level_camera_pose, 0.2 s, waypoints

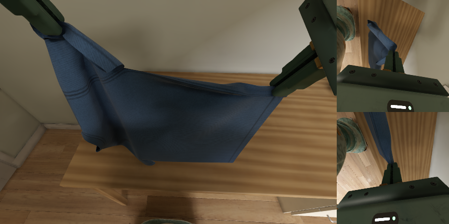R 169 134 164, 2 94 34, 4 -34 94, 4. L -132 51 176, 2 89 46, 4 -46 89, 4. Base. Head 3 50. Camera 1356, 0 77 64, 100 0 0
R542534291502594534504466594004 L467513294502589546504454589004 B500500500 E500500

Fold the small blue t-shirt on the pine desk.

R543536297502594535504465593002 L467516301502589546504454589001 E499499
